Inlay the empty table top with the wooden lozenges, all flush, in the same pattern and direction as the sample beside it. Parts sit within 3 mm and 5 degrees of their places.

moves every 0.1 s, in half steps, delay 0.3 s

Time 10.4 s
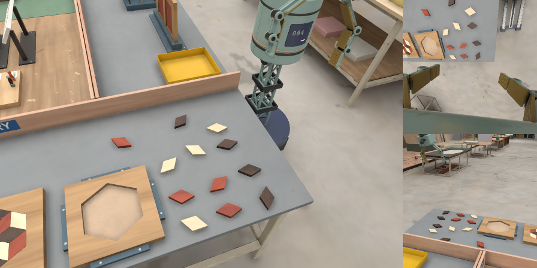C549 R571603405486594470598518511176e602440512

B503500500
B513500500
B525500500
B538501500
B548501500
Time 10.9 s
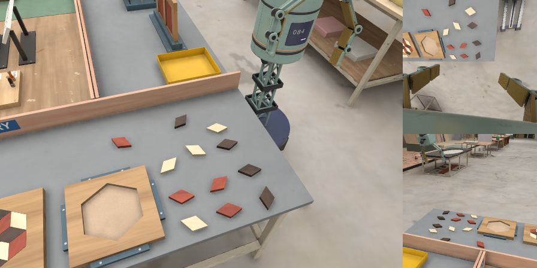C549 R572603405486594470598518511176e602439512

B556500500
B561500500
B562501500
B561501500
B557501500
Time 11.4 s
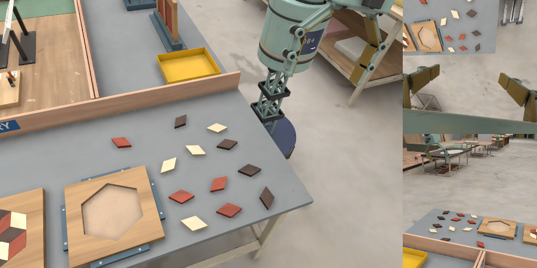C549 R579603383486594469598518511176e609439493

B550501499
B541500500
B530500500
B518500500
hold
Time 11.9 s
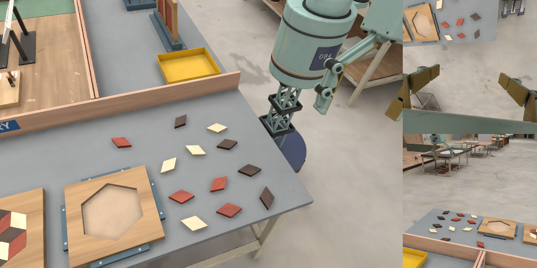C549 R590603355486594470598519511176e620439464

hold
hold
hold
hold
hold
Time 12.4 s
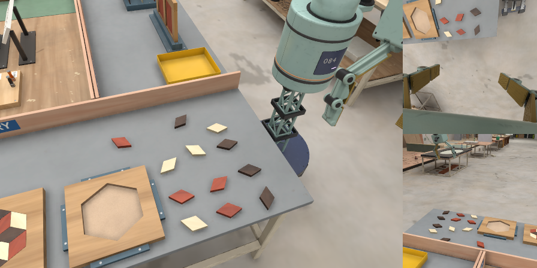C549 R592603349486594470598518511176e622439455

hold
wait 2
R500502497500498500500
R500506494500496500500
R498510493500496500500
R498510490499494501500
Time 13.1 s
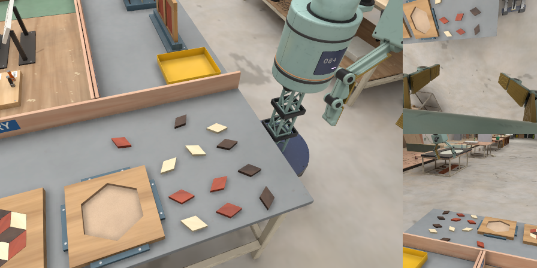C549 R592603349486594470598518511176e622439456

R498512487499492501500
R497514486499490501500
R497518483499490501500
R497518483496488502500
R496520480496488502500
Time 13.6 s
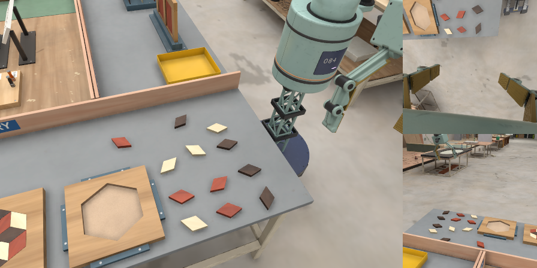C549 R591605347487594469597519516176e621441453

R492524479497486503500
R492526476497484503500
R491528475496484504500
R488528475495484506500
R486530474496482507500
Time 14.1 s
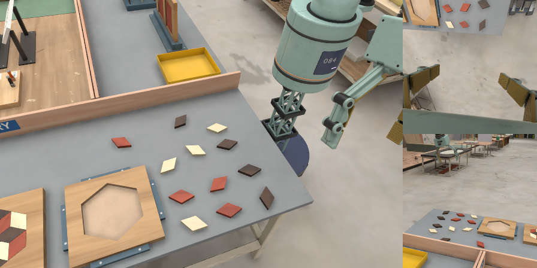C549 R590610342488593466594521527176e619444448

R485532472496482507500
R483534474495482509500
R481536471495482509500
R478538471493480510500
R473540473495480512500
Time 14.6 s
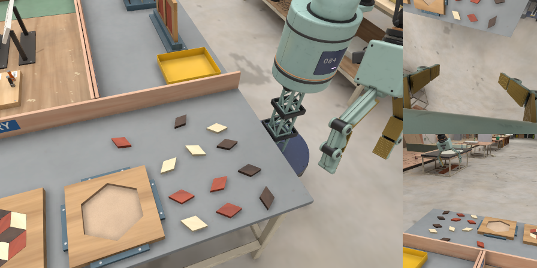C549 R587618335489592462587527541176e615449440

R472540474495480514500
R469540474495480514500
R465542476495480514500
R461544477496480516500
R460544482496480519500
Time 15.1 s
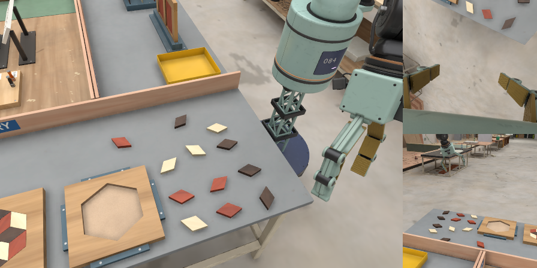C549 R581628328488590457575536555176e610457431

R455546483498482520500
R450548486499482521500
R449548488501482523500
R449550491499482524500
R450548495501484525500
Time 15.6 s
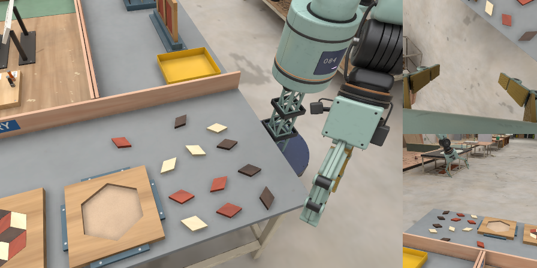C549 R573639322484587453560546566176e604466422

R449548496502484524500
R446550502505484524500
R444550505507484525500
R445550509508486527500
R447548511508486527500
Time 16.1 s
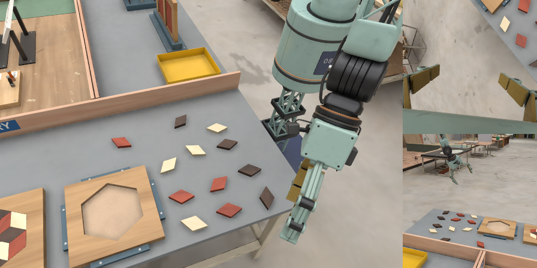C549 R559651320475584451537555575176e598478413

R445548515511486526500
R447548519511488526500
R448546520512488525500
R449544523512490525500
R449542526515490525500
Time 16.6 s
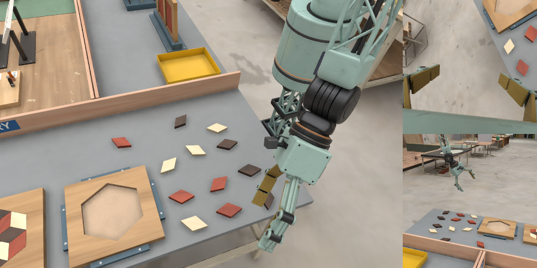C549 R543666322464580453511554584176e591489406

R453542527516490523500
R454540529516490523500
R456538530516492521500
R460536531516492521500
R462534533516494518500
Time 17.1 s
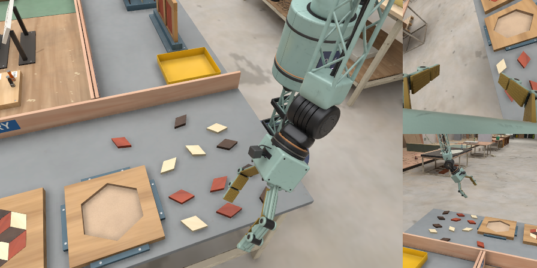C549 R530677328453577458490543590176e585501400

R464532532516494518500
R467530530518494516500
R471528528516494515500
R474524528515496514500
R474522528513496512500
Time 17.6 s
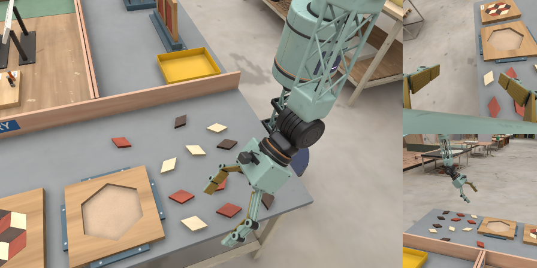C549 R519686336443574464476527593176e580510397

R477520525513496512500
R481518523512496511500
R484516520512498508500
R487512517510498507500
R489508515507498507500
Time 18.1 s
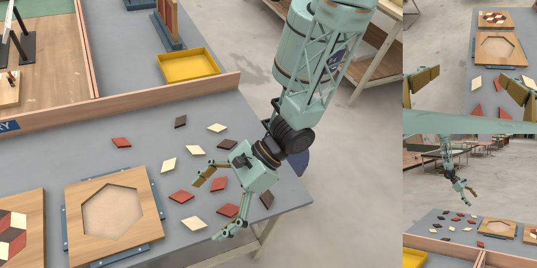C549 R511693343437572471468511594176e577518394

R492508512506498505500
R493506507
R496504504
R499502504501500501500
hold
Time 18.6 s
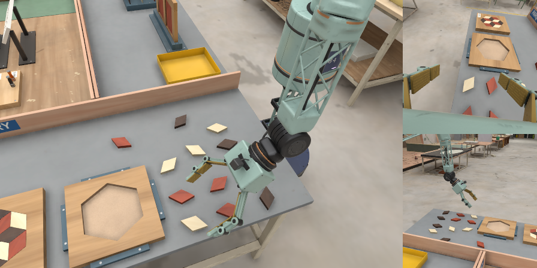C549 R508696348433570474465501594176e575521393

hold
hold
R496516502500498500460
R493538505500496500460
R489564509500490500460
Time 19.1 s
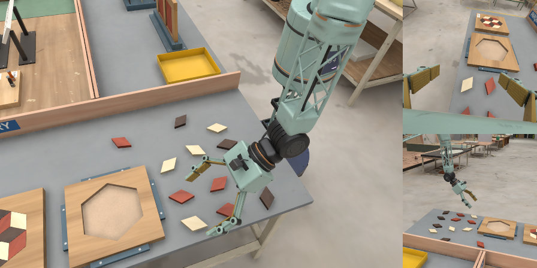C549 R508696348433570475465500594176e575522393

R488576510500486500460
R488580513499486499460
R490572510499488499460
R495554506499492499460
R497540503500496500460
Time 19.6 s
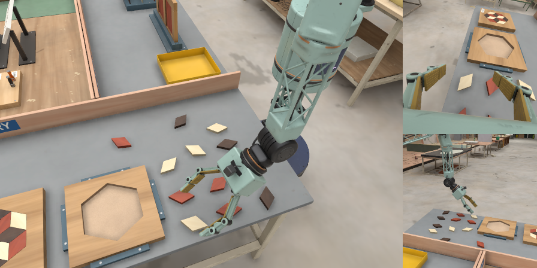C549 R505710350435570471459499591140e570532391

R499526501500498500466
R499516501
hold
hold
hold
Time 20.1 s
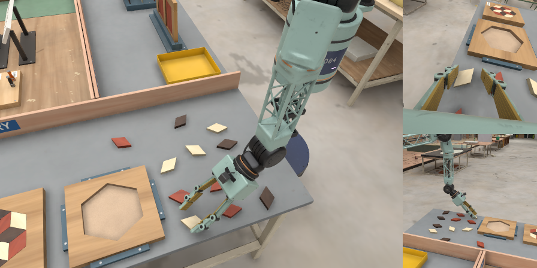C549 R504722351436570468455500589070e564545390

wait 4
R501488499500502500500
R501474499500504500500
R506468497500510500500
R507474493500518500500
R511494488500520500500
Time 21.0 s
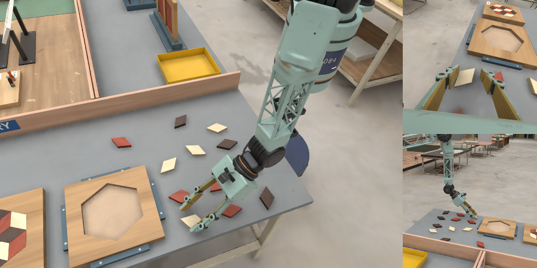C549 R504722351436570468455500589070e564545390

R514512488500518500500
R508524491
R504524496501504501500
R501520499
R500514500
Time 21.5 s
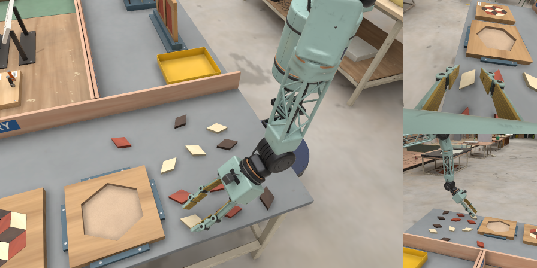C549 R506718350433570476467501594070e571542388

R501508501
hold
R500500500
hold
hold
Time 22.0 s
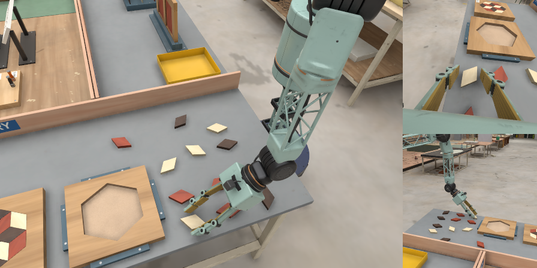C549 R506722349432570478469500595070e572547386

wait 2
R501498501
R502498504500500500460
R502498504500500500460
R501500501500500500460
R500500500500500500460
R500500500500500500460
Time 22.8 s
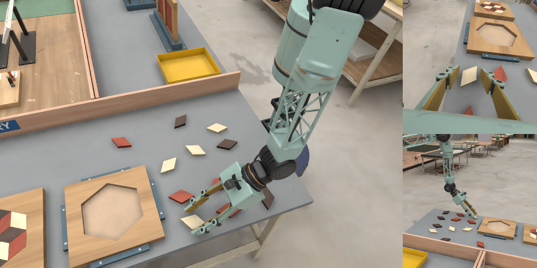C549 R507722350432570477469500595064e572546386

R499500499500500500490
R500496500500500500490
R500480500500500500490
R497458500
R483432498500506500500
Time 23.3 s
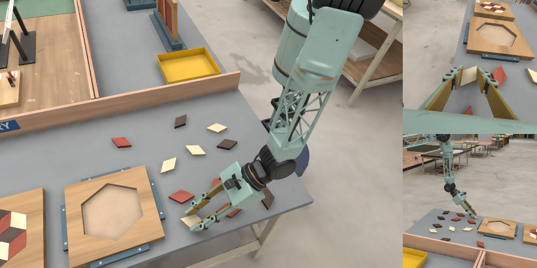C549 R507722350432570477468500595046e572546386

R463418496501512499500
R433432493501516499500
R406458489501518499500
R389484487499518501500
R388494489499518501500
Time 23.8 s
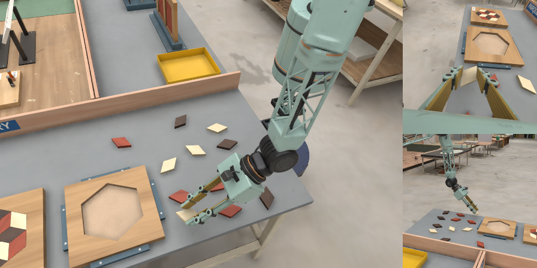C549 R502707349432570480473500596046e572535389

R388498489499518504500
R386500487500520503500
R386500487499520504500
R386500487497520503500
R388500489497518503500
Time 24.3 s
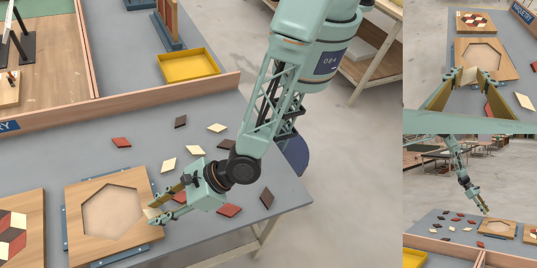C549 R473704346430571494491499600046e560536395

R388500489499516504500
R392500490497514506500
R401500490497512506500
R415500492497508506500
R432500494497506506500
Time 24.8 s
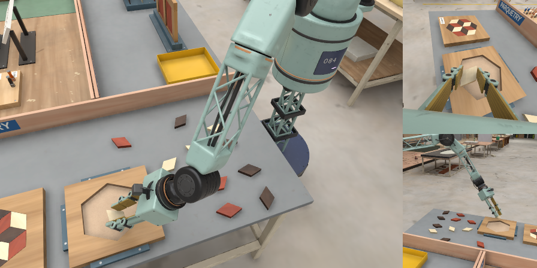C549 R447704343431572506508499600046e548551399

R450500498499504504500
R466500498
R484502499
hold
R500500500500500503500
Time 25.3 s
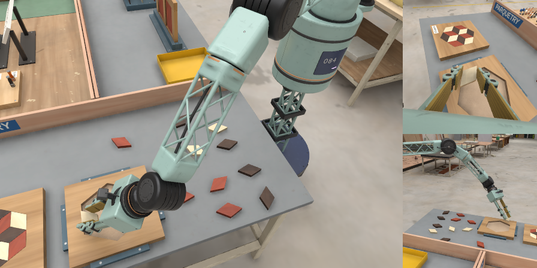C549 R427704341431571512517500599046e540567402

hold
R500500500
hold
hold
hold
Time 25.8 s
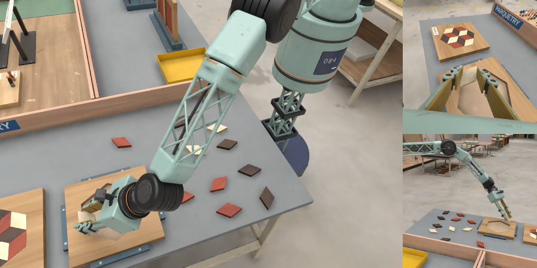C549 R424704341430570512517500599046e539569402

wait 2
R499516501
R500532503
R499544501
R500544500
R500536500
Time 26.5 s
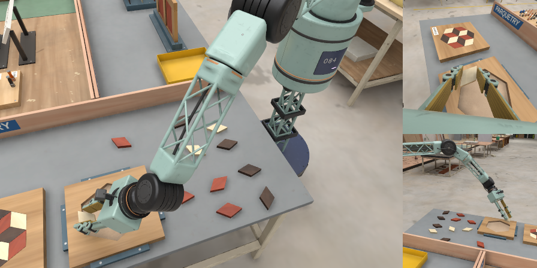C549 R424704341430570512517500599046e539569402

R500526500
R500518500
R500512500
R499510499
R497506497
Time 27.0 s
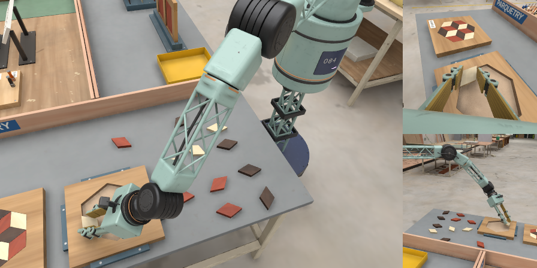C549 R424715341430570512517500598046e539579401

R497506497
R500506500
hold
R500502500
hold
